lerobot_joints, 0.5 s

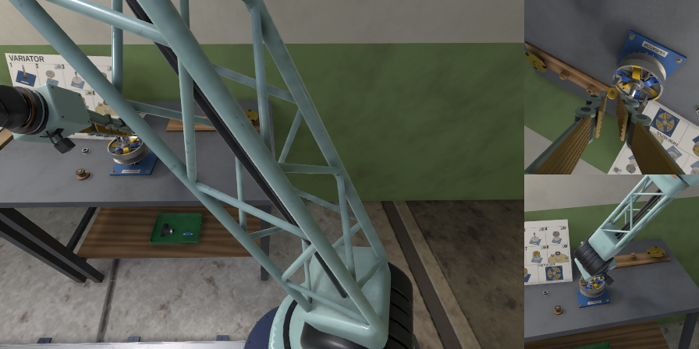R joints -31 28 114 -66 51 102, 766 168 176, 49 -54 -69, 44 83 -34, 19. Torso joints 28. Base. Camera 44 163 607, 55 -40 -74, -59 -81 0
{"j1.pos": -31.4, "j2.pos": 28.4, "j3.pos": 114.2, "j4.pos": -66.4, "j5.pos": 51.0, "j6.pos": 102.0, "grip.pos": 11, "t1.pos": 28.0, "forward.pos": 0.0, "left.pos": 0.0, "turn_left.pos": 0.0}

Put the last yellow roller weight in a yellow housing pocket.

{"j1.pos": -33.9, "j2.pos": 33.1, "j3.pos": 112.4, "j4.pos": -77.7, "j5.pos": 51.9, "j6.pos": 144.3, "grip.pos": 8, "t1.pos": 27.9, "forward.pos": 0.0, "left.pos": 0.1, "turn_left.pos": 0.0}
